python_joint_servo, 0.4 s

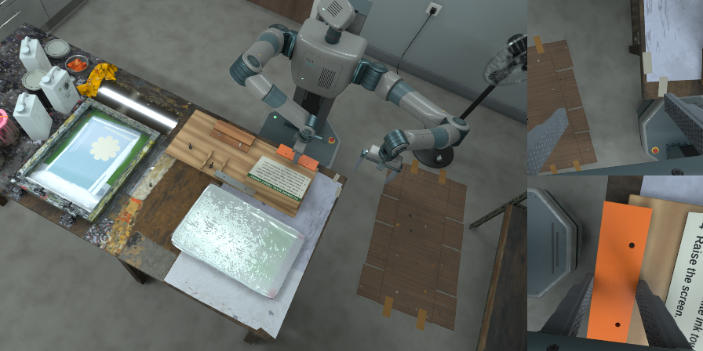R joints 116 4 -115 108 -70 61 6, 480 65 24, 0 0 -100, 100 -6 0, 56. L joints 113 62 -90 109 -73 105 -131, 523 380 186, 0 0 -100, 0 -100 0, 128. Torso joints 545. Base. Camera 1447 122 1579, -46 -9 -88, -39 91 11
right.servo_j([2.021, 0.068, -2.015, 1.887, -1.222, 1.072, 0.112])
right.gripper.move(0.056)
left.servo_j([1.966, 1.077, -1.572, 1.894, -1.278, 1.836, -2.285])
left.gripper.move(0.128)
torso.move(0.545)
base.move(0.000, 0.000, 0.000)

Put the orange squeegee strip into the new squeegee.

right.servo_j([2.078, 0.096, -1.979, 1.881, -1.152, 1.117, 0.068])
right.gripper.move(0.047)
left.servo_j([1.965, 1.078, -1.572, 1.897, -1.279, 1.835, -2.283])
torso.move(0.546)
